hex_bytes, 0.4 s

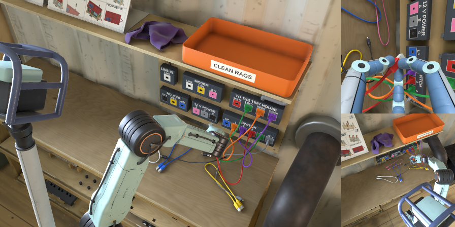R 171 1074 972, 7 65 76, 78 -51 37, 9, tips 0 -15 146, 7 4 143, -12 8 146. Base. Camera 1298, 0 70 72, 100 0 0

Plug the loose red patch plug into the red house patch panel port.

8D0B2C8704F370FBF1FFF8008467D97B77CE7D18527CC7CE800800800
